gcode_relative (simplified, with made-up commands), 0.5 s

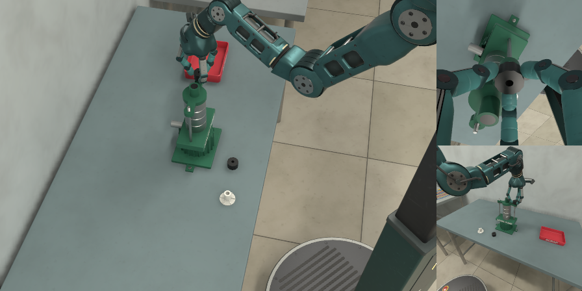R 566 175 257, 0 0 -100, -78 -62 0, 29, tips 0 -23 153, 20 12 153, -20 12 153. Base. Camera -356 781 1363, 49 -36 -79, -59 -81 0

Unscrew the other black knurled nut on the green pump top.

G91 G1 X0.8 Y-0.8 Z-0.1 A-0.2 B-0.1 C51.7 S10.0
M100 (thumb) 0.0 28.1 -19.6
M100 (index) -34.1 -20.1 -30.4
M100 (middle) 34.4 -19.3 -29.7
